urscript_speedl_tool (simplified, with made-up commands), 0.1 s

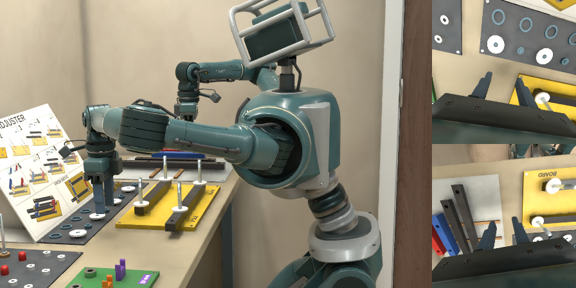R -88 382 1838, 0 100 -2, -3 -2 -100, 34. L -273 440 1389, 1 100 0, 18 0 98, 51. Base. Camera 516, 0 21 98, 100 2 0

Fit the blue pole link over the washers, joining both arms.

right: speedl(in_tool([-0.057, -0.215, 0.050, -0.01, -0.02, 0.16]), a=5)
right: rq_move(175)
left: speedl(in_tool([0.157, -0.092, 0.079, 0.00, 0.00, 0.00]), a=5)
left: rq_move(136)
set_base([0.000, 0.000, 0.00])
